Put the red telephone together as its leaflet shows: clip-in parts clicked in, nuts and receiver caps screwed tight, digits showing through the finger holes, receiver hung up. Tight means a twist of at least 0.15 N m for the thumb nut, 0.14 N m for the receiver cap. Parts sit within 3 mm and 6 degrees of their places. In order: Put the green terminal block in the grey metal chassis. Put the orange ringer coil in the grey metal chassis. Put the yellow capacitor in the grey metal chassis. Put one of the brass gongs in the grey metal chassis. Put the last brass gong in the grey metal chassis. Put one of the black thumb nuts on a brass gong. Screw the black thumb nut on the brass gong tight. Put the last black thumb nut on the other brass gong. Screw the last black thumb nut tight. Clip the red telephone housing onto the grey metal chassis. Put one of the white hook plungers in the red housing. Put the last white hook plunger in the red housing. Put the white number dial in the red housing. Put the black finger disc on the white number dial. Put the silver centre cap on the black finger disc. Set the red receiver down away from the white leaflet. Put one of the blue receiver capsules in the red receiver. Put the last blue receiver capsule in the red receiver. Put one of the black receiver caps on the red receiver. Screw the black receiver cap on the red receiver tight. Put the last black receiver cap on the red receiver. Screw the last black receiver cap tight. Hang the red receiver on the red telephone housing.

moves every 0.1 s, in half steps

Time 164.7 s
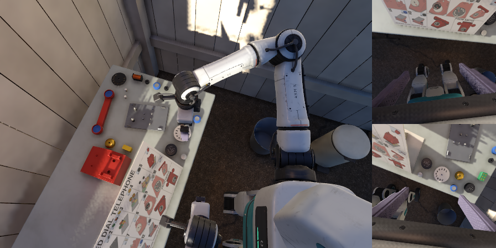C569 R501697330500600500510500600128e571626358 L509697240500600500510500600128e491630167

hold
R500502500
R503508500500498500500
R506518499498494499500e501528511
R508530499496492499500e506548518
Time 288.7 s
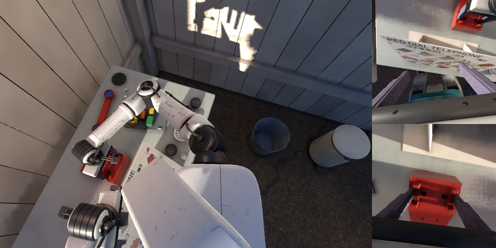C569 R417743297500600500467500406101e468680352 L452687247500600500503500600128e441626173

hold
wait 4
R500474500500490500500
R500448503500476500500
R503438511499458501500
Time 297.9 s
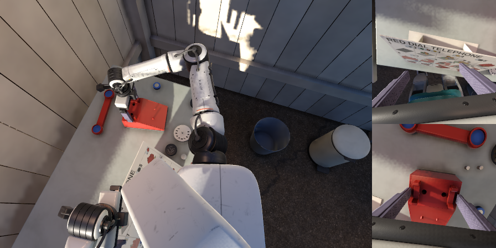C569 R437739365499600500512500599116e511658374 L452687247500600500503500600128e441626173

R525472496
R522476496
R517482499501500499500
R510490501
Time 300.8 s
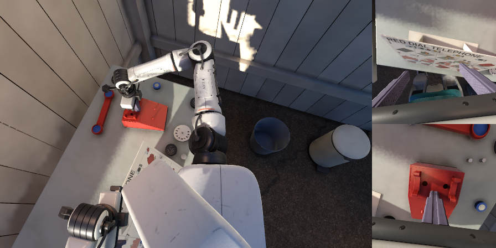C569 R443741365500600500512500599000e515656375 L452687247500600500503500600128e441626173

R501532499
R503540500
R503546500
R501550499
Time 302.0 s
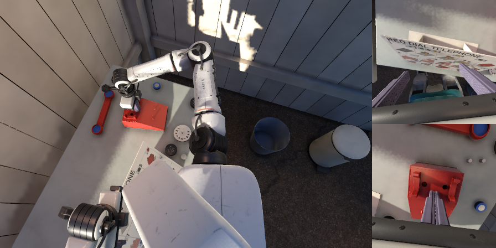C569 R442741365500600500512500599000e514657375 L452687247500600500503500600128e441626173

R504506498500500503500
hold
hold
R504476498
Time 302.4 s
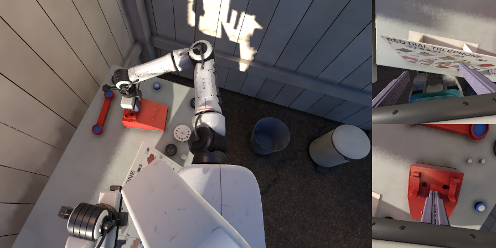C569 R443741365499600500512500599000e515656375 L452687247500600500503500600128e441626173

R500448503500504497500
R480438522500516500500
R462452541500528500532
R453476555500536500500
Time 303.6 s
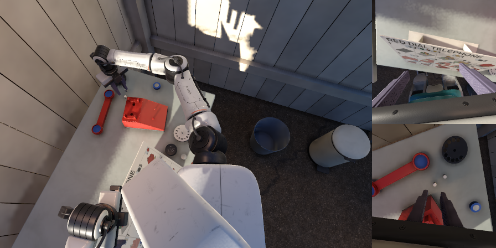C569 R420742391500600499573500568032e493668370 L452687247500600500503500600128e441626173

R491566510501516501500
R497540503501508501500
hold
R500500500
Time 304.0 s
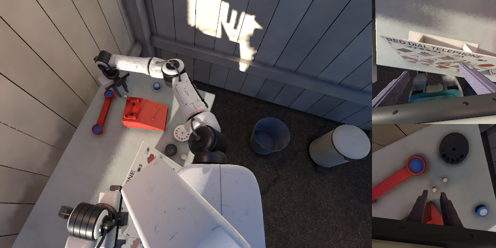C569 R420749392500600500577500564032e491671368 L452687247500600500503500600128e441626173

hold
R500506500
R500530500
R501554499
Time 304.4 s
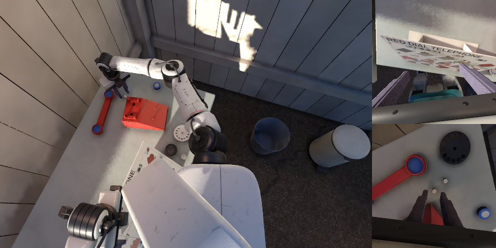C569 R420754392500600500577500564032e490672368 L452687247500600500503500600128e441626173

R501546499501500499500
R500526500
R500514500 L501500499
R500510500
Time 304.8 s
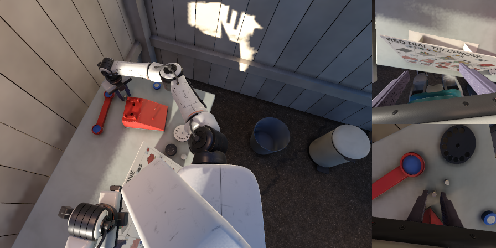C569 R420760392500600500577499564032e489675367 L452687247500600500503500600128e441626173

R500506500
R500502500
hold
R500500500500500500468
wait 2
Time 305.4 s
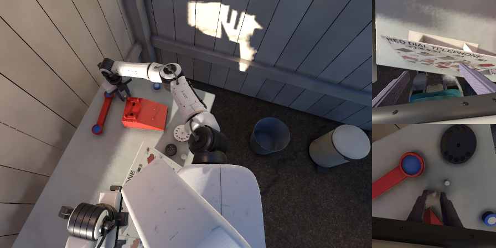C569 R420760392500600501577499564024e489675367 L452687247500600500503500600128e441626173

hold
hold
hold
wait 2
R500470500500506500500
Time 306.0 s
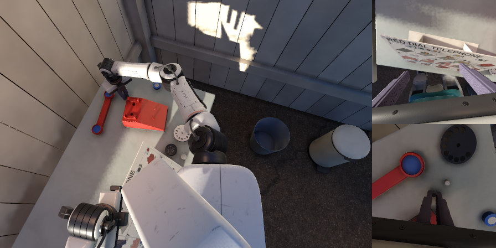C569 R420760391500600500577499564010e489675367 L452687247500600500503500600128e441626173

R501438499500512500500
R504418496500522500500
R508416491500532500500
R512422487500536500500
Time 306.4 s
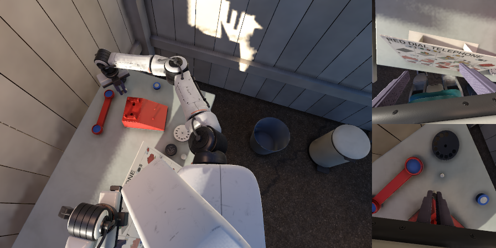C569 R421742390500600501588499548010e493669370 L452687247500600500503500600128e441626173

R516432479497538500500
R523440472497538500500
R528448466499536499500
R533458457500536500500
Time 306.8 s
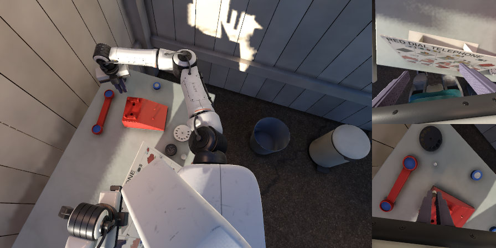C569 R426731385500600501597500525010e500664372 L452687247500600500503500600128e441626173

R537472450500538500500
R545494444499538499500
R545518444496536499500
R531542463497528500500
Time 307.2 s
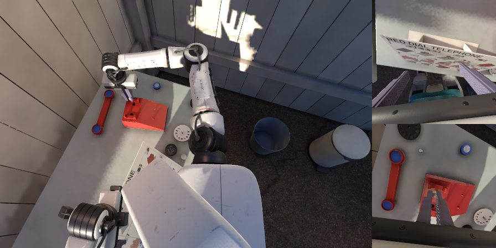C569 R436730372500600501600500494010e510659374 L452687247500600500503500600128e441626173

R512554484499516499500
R501540496499508499500
R500518500
hold
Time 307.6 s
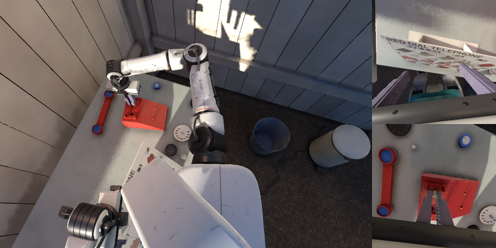C569 R436737371500600500599500489010e511659374 L452687247500600500503500600128e441626173

hold
hold
R499502499
R500506497
R500514497
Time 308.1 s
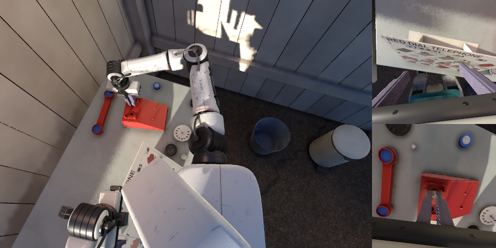C569 R436738371500600500599500489010e511659374 L452687247500600500503500600128e441626173

R500520500
R500520500
R500514500
R500508500
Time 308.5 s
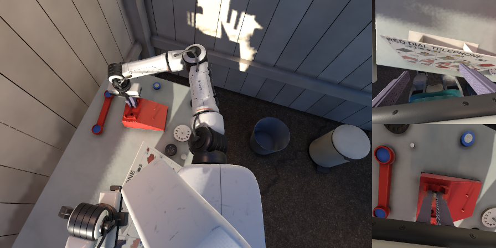C569 R436741371500600500599500489010e510660374 L452687247500600500503500600128e441626173

hold
hold
R500502500500500500516
hold
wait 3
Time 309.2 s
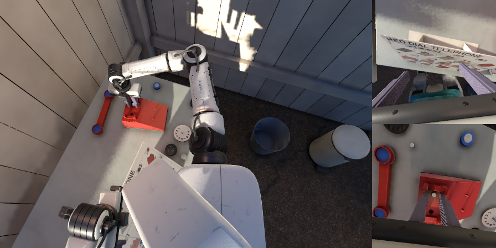C569 R437741371500600500599500489026e510660374 L452687247500600500503500600128e441626173

hold
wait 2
R497476503
R495448509500500500506
R484438529 L500500500
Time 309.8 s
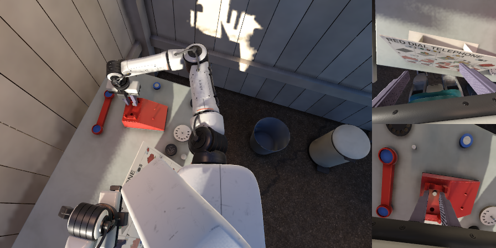C569 R436736371500600500599500489026e510659374 L452687247500600500503500600128e441626173

R474446552
R464478570
R459512578500498500500e449518491
R456532581501498501500e443524486
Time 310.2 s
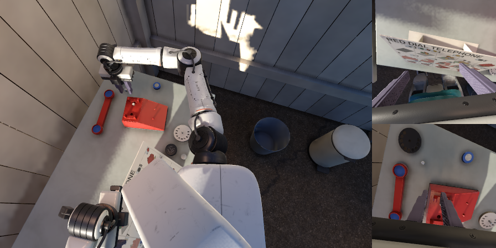C569 R429731385500600499599499489032e503662373 L452687247500600500503500600128e441626173

R457542580e437530480
R463556574e431528475
R465562565e426530468
R477564544e445528472
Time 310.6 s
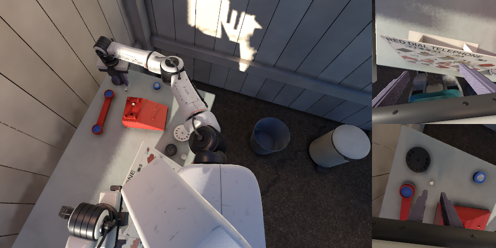C569 R420741401500600499599500489032e487669367 L452687247500600500503500600128e441626173

R488562522
R496538510504498501500
hold
hold
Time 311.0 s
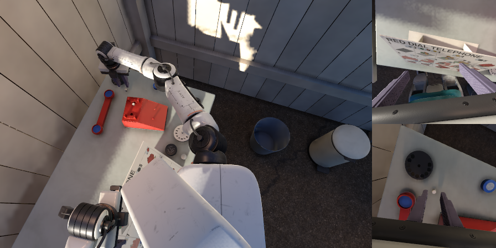C569 R419750404500600500600500490032e483672365 L452687247500600500503500600128e441626173

hold
R501530501
R501554501499502499500
R500548500
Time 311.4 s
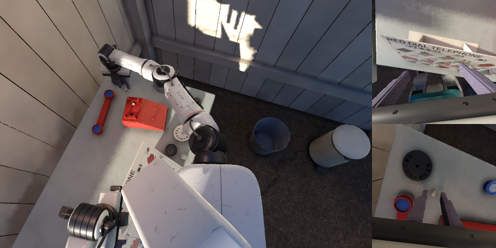C569 R419754404500600500600500490032e480674363 L452687247500600500503500600128e441626173

R499526499500500500500
R500514500
R500510500
hold
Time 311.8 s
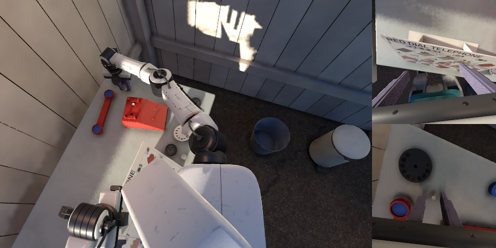C569 R419760404500600500599500490032e479676361 L452687247500600500503500600128e441626173

R500502500
R500500500500500500468
hold
hold
hold
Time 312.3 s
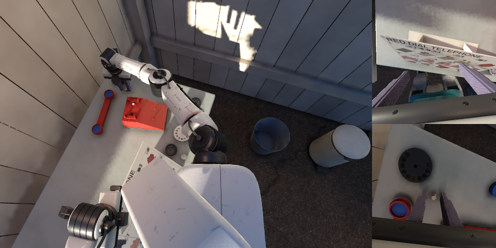C569 R419760404500600500599500490026e478676361 L452687247500600500503500600128e441626173

hold
hold
hold
hold
R500470500
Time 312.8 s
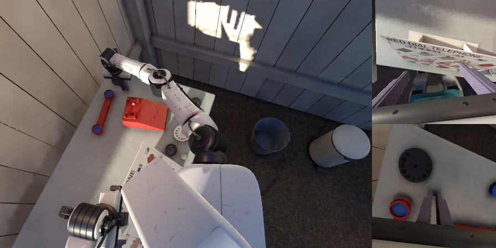C569 R419760404500600500599500490010e478676361 L452687247500600500503500600128e441626173

R501438499
R506414487
R511404473
R518408454
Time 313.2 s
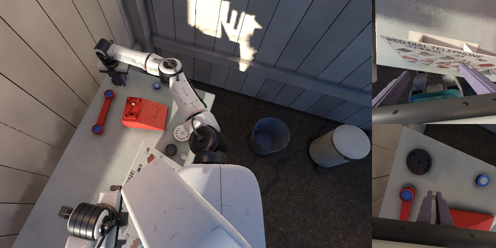C569 R421740400500600501599500490010e487669367 L452687247500600500503500600128e441626173

R522420437
R529438421497502500500
R534456409
R536472401
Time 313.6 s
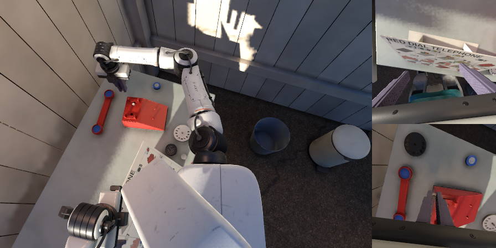C569 R426729385499600501599501489010e501662373 L452687247500600500503500600128e441626173

R536484398
R535504399499502499500
R531522406
R521544438
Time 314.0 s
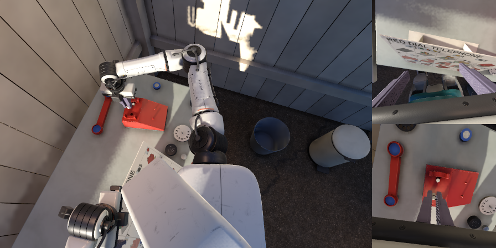C569 R434730362499600501599501488010e509659374 L452687247500600500503500600128e441626173

R510554471
R501540490
R498516496
hold
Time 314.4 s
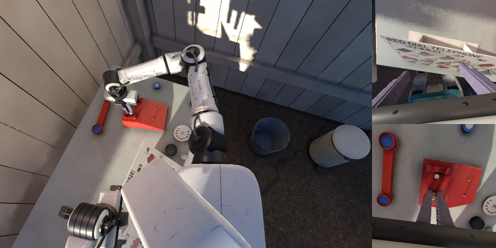C569 R435736360500600500599500488010e509660374 L452687247500600500503500600128e441626173

R500502500
hold
hold
hold
R500504500497500500500
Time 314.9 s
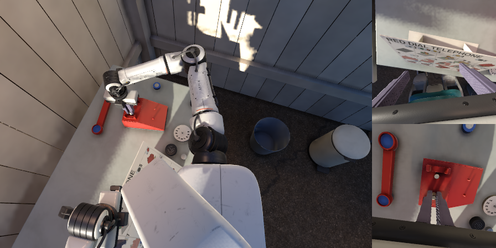C569 R435737360500600500599500488010e509660374 L452687247500600500503500600128e441626173

R500512500
R500520500
R500520500
R500514500
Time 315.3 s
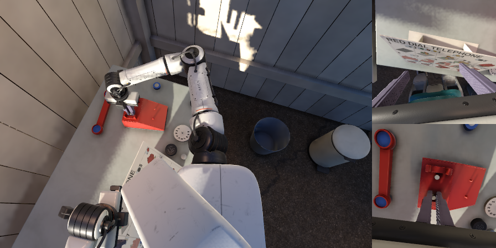C569 R435741360500600499599500488010e508661374 L452687247500600500503500600128e441626173

R500506500
R500502500
hold
hold
R500502500500500500516
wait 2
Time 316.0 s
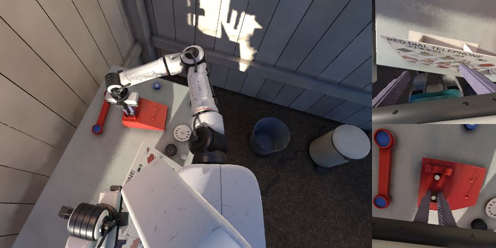C569 R435741360500600499599500488026e508661374 L452687247500600500503500600128e441626173

hold
hold
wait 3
R506478500
R516454501
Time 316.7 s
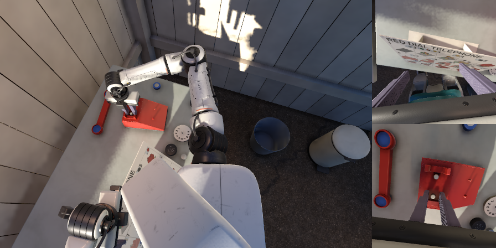C569 R436739360500600499599500488026e509660374 L452687247500600500503500600128e441626173

R540446498
R564452498
R578460498
R581468497e572450492
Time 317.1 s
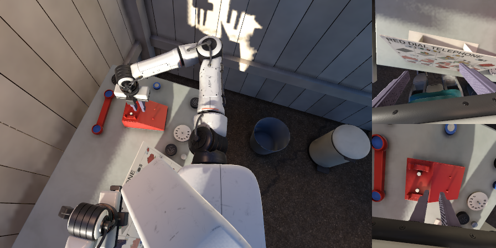C569 R450728359499600500599501488026e521650375 L452687247500600500503500600128e441626173

R571478497
R556484497
R534492498
hold
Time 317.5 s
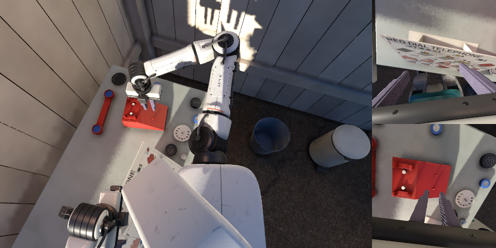C569 R460725359499600499599501488026e533643372 L452687247500600500503500600128e441626173

hold
hold
B499500500
B491500499
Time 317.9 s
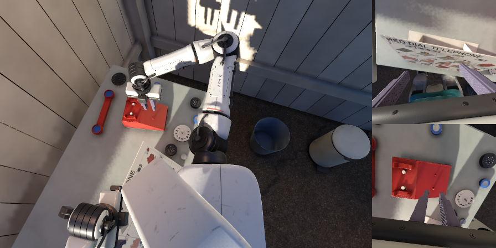C569 R460725359500600499599500488026e533643372 L453687247500600500503500600128e441626173

B478500498
B469500498
B471500498
B483500499
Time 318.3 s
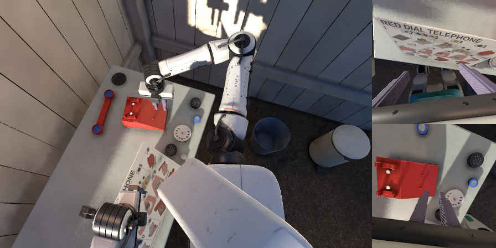C569 R474725359499600499599501488026e545643372 L465687247500600500504500600128e452626173

hold
hold
hold
hold
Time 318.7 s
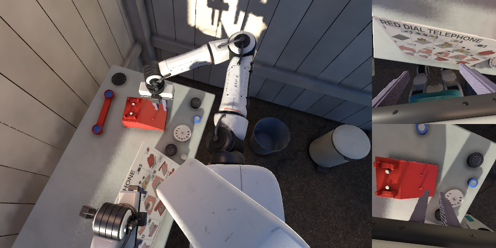C569 R473725359500600499599500488026e546643372 L464687247500600500504500600128e453626173

hold
R500500500
hold
hold
R522514482500502500540
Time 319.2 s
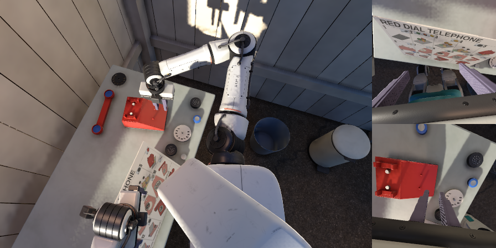C569 R473725359500600499599500488026e546643372 L464687247500600500504500600128e453626173

R545528465500504500540
R561540453500506500540
R571550445500506500540
R572560444501506499540
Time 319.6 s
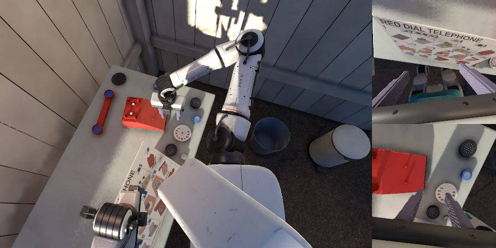C569 R485734349499600500599500484066e552637369 L465687247500600500504500600128e453626173

R565564448501506499540
R545566465500506500521
R523560480
R509538492
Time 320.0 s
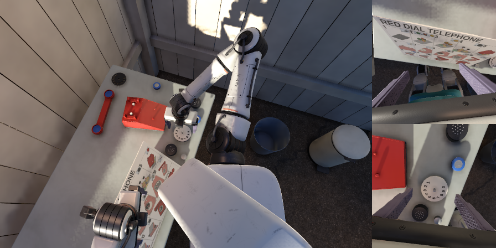C569 R495746341500600500598501480108e550637369 L465687247500600500504500600128e453626173

hold
R500500500
hold
hold
hold
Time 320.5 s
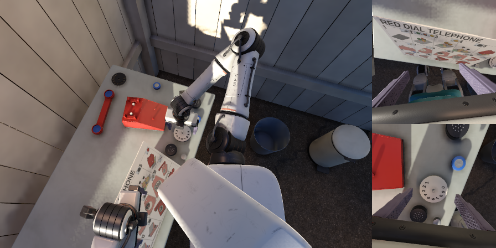C569 R496749341500600500598500480108e549637370 L465687247500600500504500600128e453626173

hold
R499500501
hold
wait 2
R499522499
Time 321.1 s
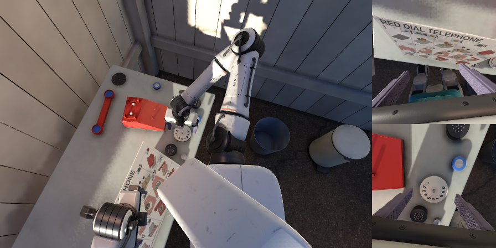C569 R496749341500600500598500480108e549637370 L465687247500600500504500600128e453626173

R499544499
R499544499
R500534500
R501528499
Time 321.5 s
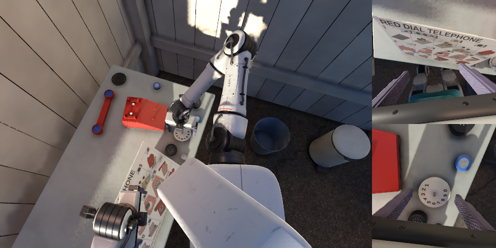C569 R495758341500600500598500480108e544642372 L464687247500600500504500600128e453626173

R500524500
R500520500
R500516500
hold
